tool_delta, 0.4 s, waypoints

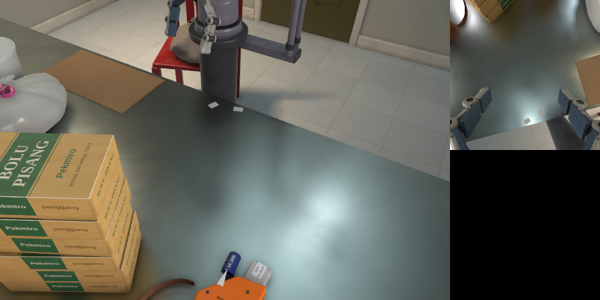R -78 347 662, -25 93 -29, -66 5 75, 102. Camera 600, 0 70 71, 100 0 0

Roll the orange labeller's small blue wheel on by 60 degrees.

R511468527516494542458
